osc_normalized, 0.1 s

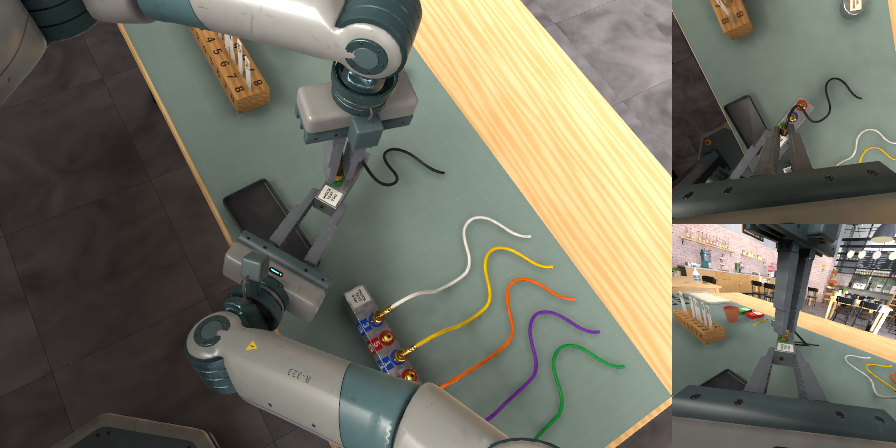R 614 215 85, 87 42 -27, 44 -90 0, 35. L 647 236 128, -1 0 -100, 95 -32 -1, 15. Camera 375 1 731, 33 26 -91, 80 -58 13

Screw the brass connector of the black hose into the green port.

[0.000, 0.000, 0.000, 0.000, 0.000, 0.000, 0.62, -0.003, 0.000, -0.002, -0.003, -0.002, -0.339, 0.86]
